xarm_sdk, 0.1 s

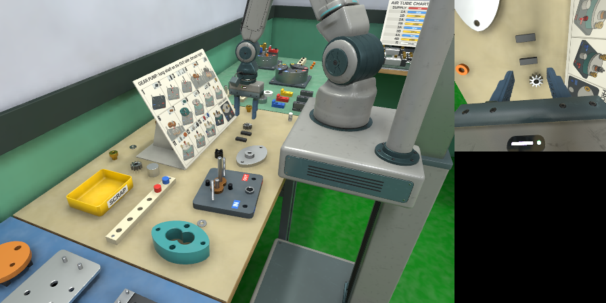R 383 -126 84, 0 1 -100, 100 -2 0, 54. Base. Camera 33 831 550, 34 -78 -52, -92 -40 0
arm.set_servo_cartesian([383.2, -126.4, 84.2, 179.9, -0.5, 88.8])
arm.set_gripper_position(416)
base.move(0.0, 0.0, 0.0)

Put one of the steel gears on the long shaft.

arm.set_servo_cartesian([390.3, -172.4, 67.1, 179.7, -0.1, 87.8])
